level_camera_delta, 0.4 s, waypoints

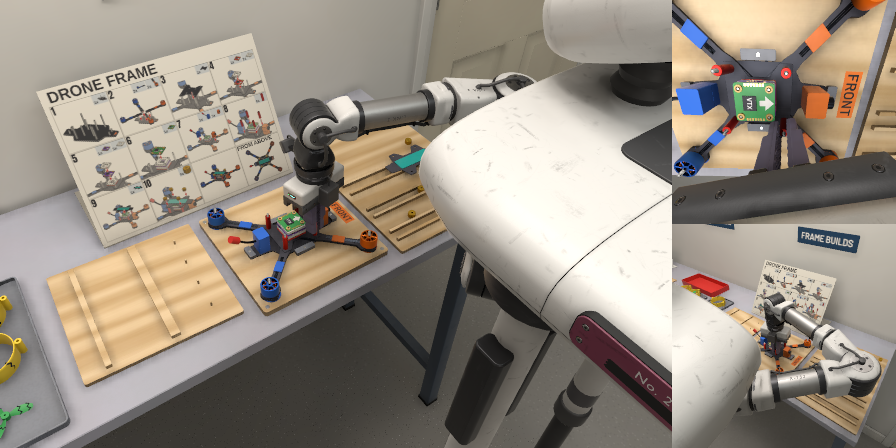R -23 747 761, 0 100 0, 65 0 76, 9. Base. Camera 800, 2 70 71, 100 -2 0

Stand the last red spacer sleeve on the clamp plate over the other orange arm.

R500502500500500500515
